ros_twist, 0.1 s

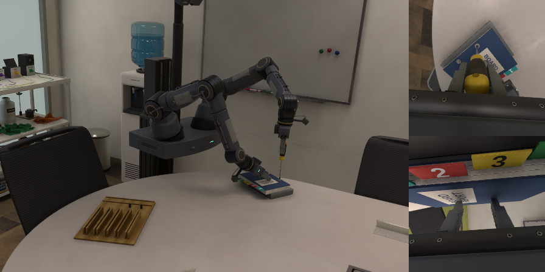R 528 30 63, 24 77 -58, -95 30 0, 46. L 580 73 196, 0 0 -100, 46 -89 0, 31. Base. Camera 1500 -1588 836, -61 73 -30, 76 65 5

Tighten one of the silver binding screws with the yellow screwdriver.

right_twist: {linear: {x: 0.000, y: 0.000, z: 0.000}, angular: {x: 0.00, y: 0.00, z: 0.00}}
right_gripper: {position: 0.046}
left_twist: {linear: {x: 0.002, y: 0.003, z: 0.000}, angular: {x: 0.00, y: 0.00, z: -0.77}}
left_gripper: {position: 0.000}
cmd_vel: {linear: {x: 0.000, y: 0.000}, angular: {z: 0.00}}
